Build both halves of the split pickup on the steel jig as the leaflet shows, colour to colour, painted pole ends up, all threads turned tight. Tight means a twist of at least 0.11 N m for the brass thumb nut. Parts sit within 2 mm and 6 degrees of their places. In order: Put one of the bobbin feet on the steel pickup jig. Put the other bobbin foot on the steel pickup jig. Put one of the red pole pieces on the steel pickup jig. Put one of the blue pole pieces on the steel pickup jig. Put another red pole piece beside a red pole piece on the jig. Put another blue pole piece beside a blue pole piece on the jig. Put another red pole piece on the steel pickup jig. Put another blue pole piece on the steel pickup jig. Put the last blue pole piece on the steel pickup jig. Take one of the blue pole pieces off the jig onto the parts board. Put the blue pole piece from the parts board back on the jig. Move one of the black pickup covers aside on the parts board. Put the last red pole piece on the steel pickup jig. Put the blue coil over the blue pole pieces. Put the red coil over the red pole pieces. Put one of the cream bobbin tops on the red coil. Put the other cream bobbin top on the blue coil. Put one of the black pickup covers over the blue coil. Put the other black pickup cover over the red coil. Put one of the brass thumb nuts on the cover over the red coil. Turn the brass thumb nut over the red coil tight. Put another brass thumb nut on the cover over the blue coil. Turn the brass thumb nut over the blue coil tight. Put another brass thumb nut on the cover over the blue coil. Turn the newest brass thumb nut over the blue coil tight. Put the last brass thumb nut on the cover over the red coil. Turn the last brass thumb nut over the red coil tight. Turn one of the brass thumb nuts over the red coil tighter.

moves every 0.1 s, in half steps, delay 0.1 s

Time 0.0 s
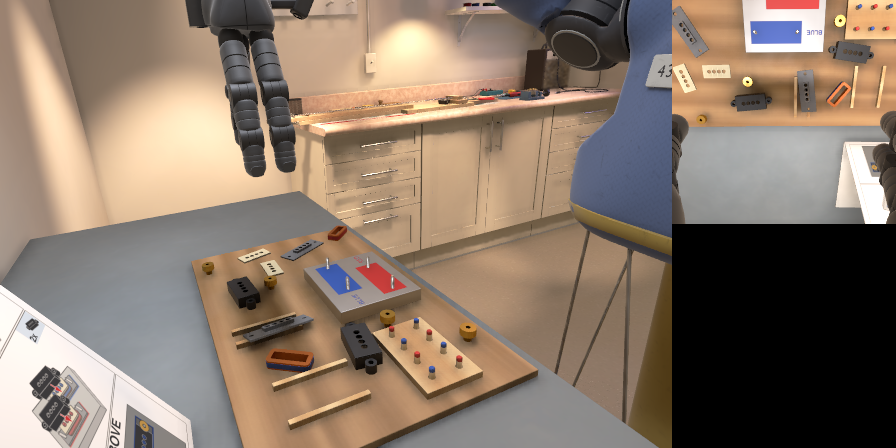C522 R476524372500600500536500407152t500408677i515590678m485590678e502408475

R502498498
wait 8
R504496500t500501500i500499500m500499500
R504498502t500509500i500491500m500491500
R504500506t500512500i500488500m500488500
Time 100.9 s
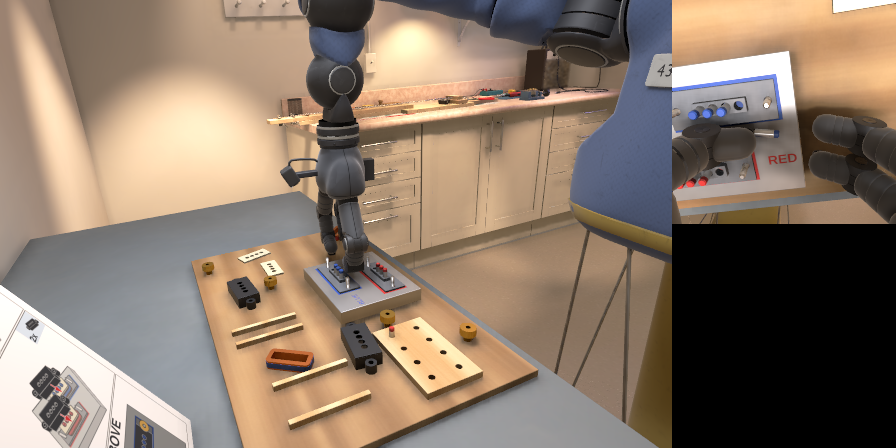C522 R500575398500600500476500597040t500468659i515530660m485531660e489447497

R502498506
R502498504
R500498504
R500496504
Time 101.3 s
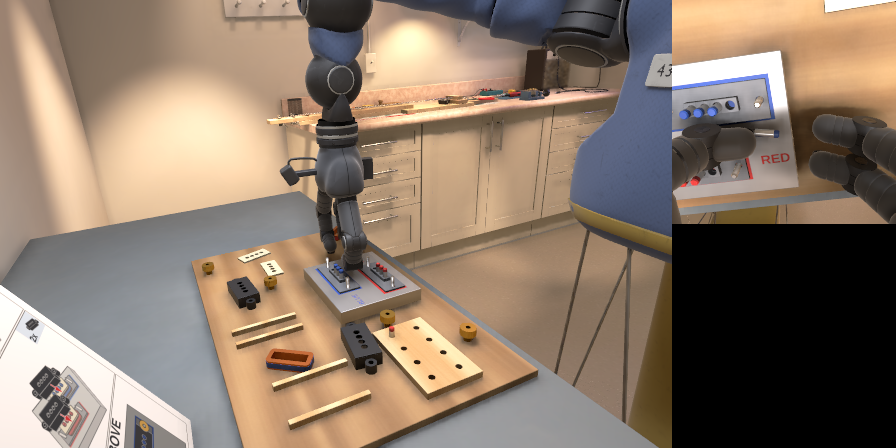C522 R499575399500600499476500597040t500468659i515530660m485531660e489448498

R502496506e506500508
R502498506e506498508
Re504502506
R502498500
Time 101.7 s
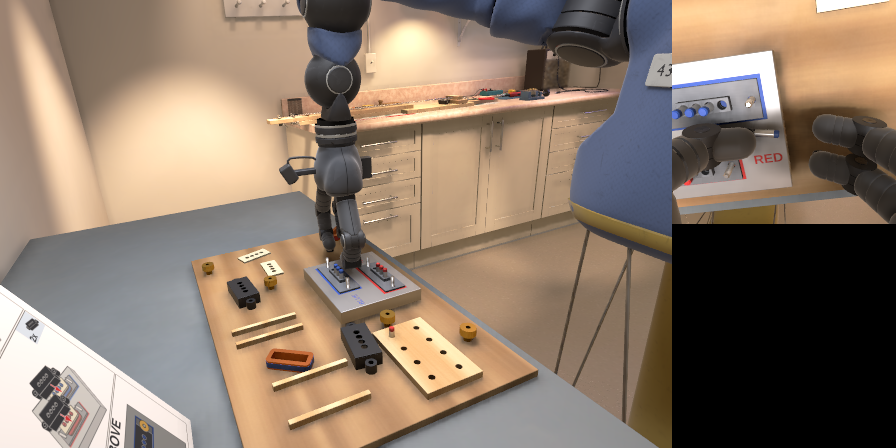C522 R499575401500600500476500597040t500468659i515530660m485531660e490447500

hold
hold
R504494498
R504490496
R504486496
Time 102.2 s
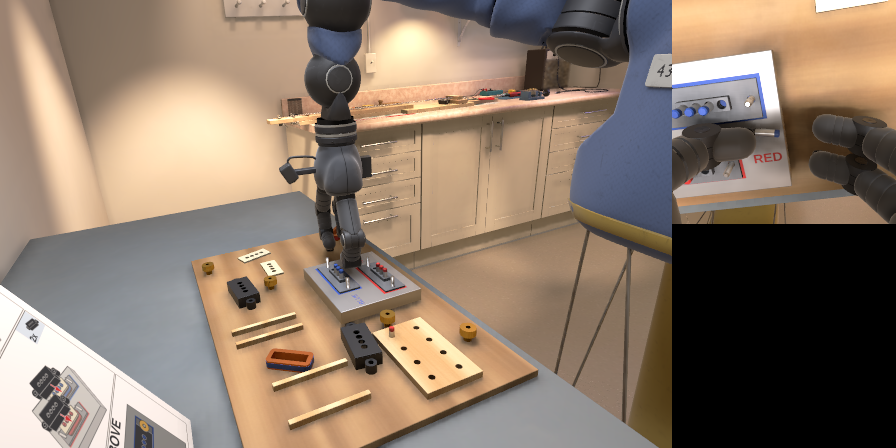C522 R499574401500600500476500597040t500468659i515530660m485531660e490447500

R502482496502498500500t500505500i500496500m500496500
R502478498502486500500t500513500i500488500m500488500
R504478498500472500500i500488500
R504484500500456500500t500509500i500489500m500488500
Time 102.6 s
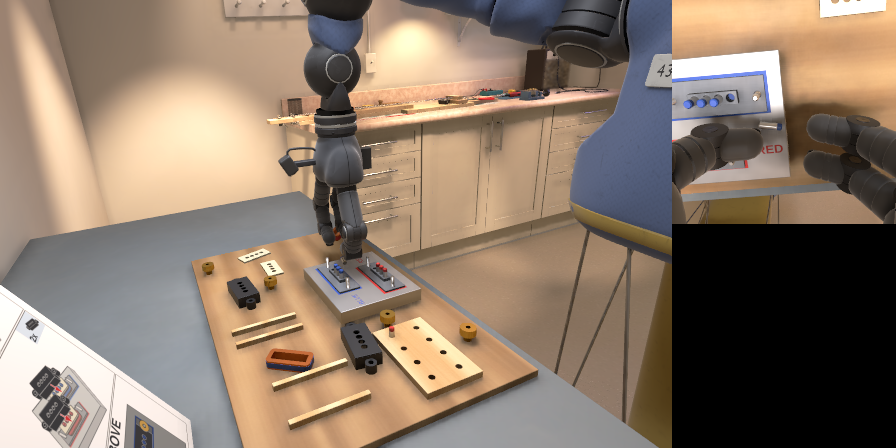C522 R499571400500600500469500595025t500476659i515523660m485524660e491445499

R502488500500442500500t500506500i500495500m500495500e506496508
R502492500500432500500t500501500i500499500m500499500e506494506
R504496500500426500500t500497499i500497499m500498499e506496504
R504500500500432500500t500500499i500498500m500498500
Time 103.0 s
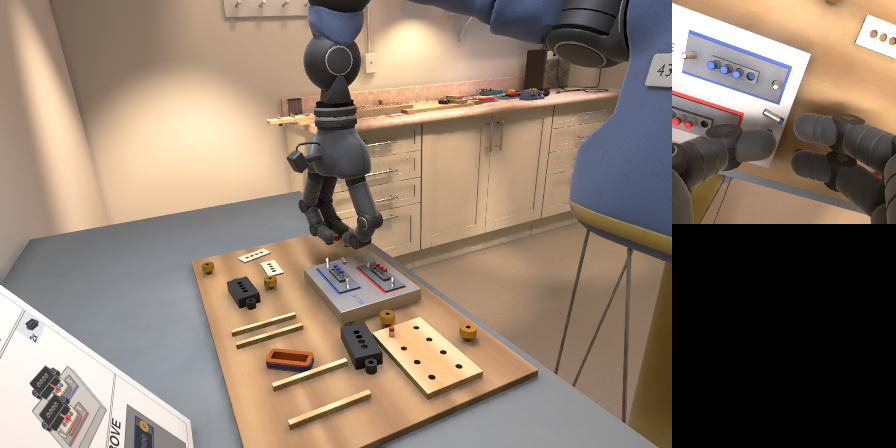C522 R499569401500600500430500571012t500482659i515516660m485517660e492443500

R502502500500444500500i500499500m500499500
R502506500502460500500i500499500m500499500
R502510498502472500500
R504510498500486500500t500501500i500498500m500499500
